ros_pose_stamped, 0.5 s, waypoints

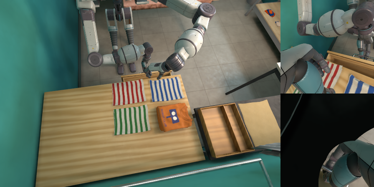R 515 178 693, 82 0 -58, -58 0 -82, 0, tips 21 52 151, 27 66 155, 6 63 153. L 693 196 963, 17 1 -98, 56 82 10, 44, tips 21 -26 153, 30 -90 155, 6 -90 155. Base. Camera 1107 -4 1814, -32 8 -94, 16 99 3
right_pose: {position: {x: 0.5146, y: 0.1784, z: 0.6933}, orientation: {x: -0.629, y: 0.627, z: -0.326, w: 0.324}}
right_gripper: {position: 0.0000}
right_thumb: {thumb_x: 0.0207, thumb_y: 0.0517, thumb_z: 0.1514}
right_index: {index_x: 0.0274, index_y: 0.0658, index_z: 0.1545}
right_middle: {middle_x: 0.0061, middle_y: 0.0626, middle_z: 0.1527}
left_pose: {position: {x: 0.6931, y: 0.1963, z: 0.9626}, orientation: {x: 0.300, y: 0.950, z: 0.029, w: 0.083}}
left_gripper: {position: 0.0437}
left_thumb: {thumb_x: 0.0211, thumb_y: -0.0259, thumb_z: 0.1531}
left_index: {index_x: 0.0302, index_y: -0.0899, index_z: 0.1545}
left_middle: {middle_x: 0.0058, middle_y: -0.0901, middle_z: 0.1546}
base: {forward: 0.0000, left: 0.0000, turn_left: 0.000}

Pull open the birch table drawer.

right_pose: {position: {x: 0.4697, y: 0.1794, z: 0.6956}, orientation: {x: -0.638, y: 0.635, z: -0.310, w: 0.306}}
right_thumb: {thumb_x: 0.0239, thumb_y: 0.0681, thumb_z: 0.1452}
right_index: {index_x: 0.0285, index_y: 0.0468, index_z: 0.1465}
right_middle: {middle_x: 0.0062, middle_y: 0.0602, middle_z: 0.1515}
left_pose: {position: {x: 0.6924, y: 0.1963, z: 0.9630}, orientation: {x: 0.300, y: 0.950, z: 0.029, w: 0.083}}
left_thumb: {thumb_x: 0.0213, thumb_y: -0.0260, thumb_z: 0.1532}
left_index: {index_x: 0.0301, index_y: -0.0891, index_z: 0.1545}
left_middle: {middle_x: 0.0058, middle_y: -0.0900, middle_z: 0.1545}
base: {forward: 0.0001, left: 0.0001, turn_left: 0.000}
